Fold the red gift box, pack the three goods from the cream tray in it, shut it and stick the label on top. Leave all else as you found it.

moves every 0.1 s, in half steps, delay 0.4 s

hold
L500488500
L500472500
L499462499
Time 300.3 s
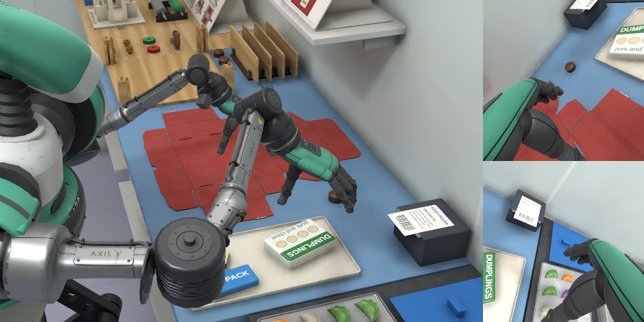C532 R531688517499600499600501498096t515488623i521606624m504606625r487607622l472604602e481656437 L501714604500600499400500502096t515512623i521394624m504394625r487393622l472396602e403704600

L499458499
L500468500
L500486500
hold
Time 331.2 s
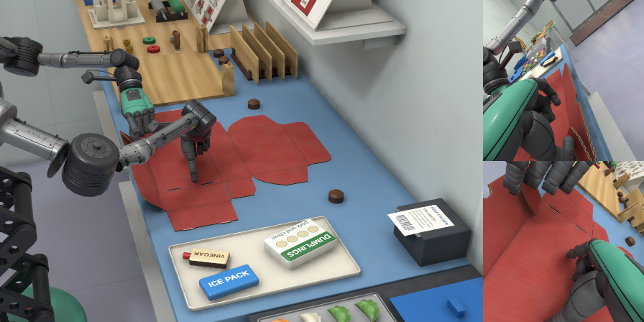C532 R465741630500600501480500598076t515484621i515606624m506544575r490540566l479539559e427682539 L432728639509595471470530590033t515486609i515420611m506457574r490460566l479461560e348700709

Rt498512503 L548494587510490496500t500497499i500504499
L560510584513488496500i500501499
L565518582514488495500t500495499i501504499m500500498r500500498l500500498e520482506
L567520580514488492500t500499500i500501500m500499500r500501500l500500499
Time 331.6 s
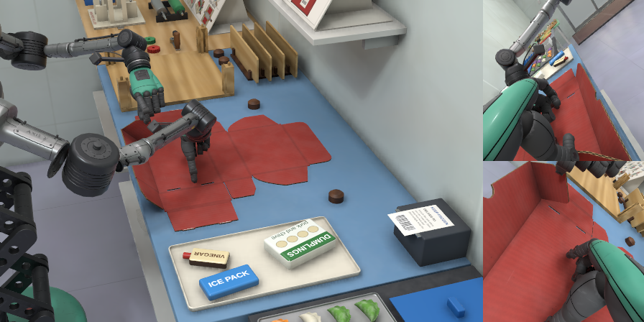C532 R465741630500600501480499598076t515484621i515605624m506544575r490540566l479539559e427682539 L438718648511596473469529590028t517483607i516423608m506457574r490460566l479461560e353697710

L565522579513488493500t500497499i500504499m500500499r500500499
L565522579511488495500t500501500i500500501m500500501r500500501l500500501
L564528577510492496500t500500499i500502500
Rt498511502 L563538570506494497500t500496499i500504499m500500498r500499498l501500498
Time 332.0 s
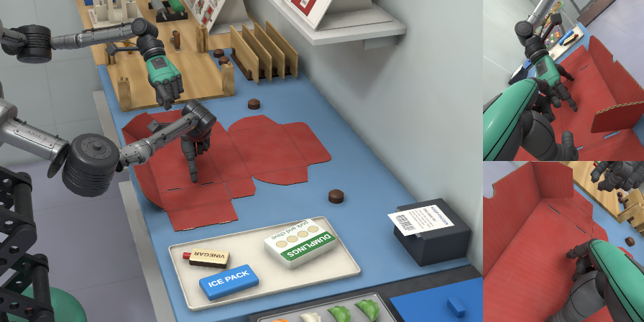C532 R465741630500600501480499598076t515484621i515605624m506544575r490540566l479539559e427682539 L450719666517597482462523590023t516479606i517427607m506457573r490460565l479461559e356693712

L552564550504496499500t500500501i500499500m500500501r500500501l501500500
L539584529t500501501m500500501r500500501
Rt498510502 L528582515
L518564507l500500501
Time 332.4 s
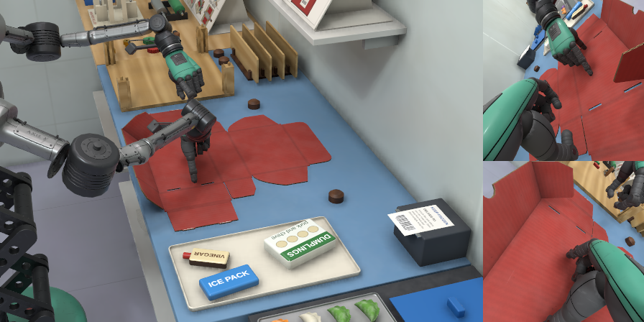C532 R465741630500600501480499598076t515484621i515605624m506544575r490540566l479539559e427682539 L463724683521597491457518589021t516479606i517429607m506457574r490460566l478461559e363690710

Rt497509501 L511536503
L507514502
hold
hold
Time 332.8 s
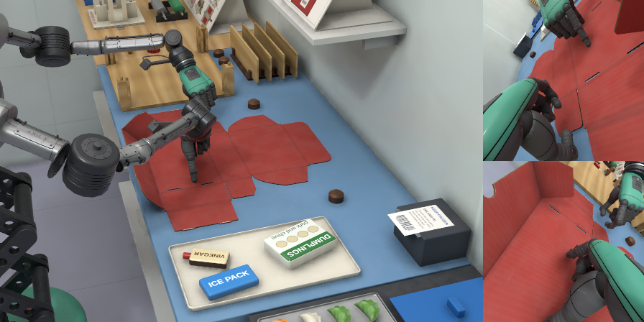C532 R465741630500600500480500598076t515484621i515606624m506544575r490540566l479539559e427682539 L470739689522597492456517588022t516479607i517427607m506456574r490460566l479461559e371691704

Rt498509502
Rt498510502
L506506503
hold
Rt498511503 L504504501500500500500
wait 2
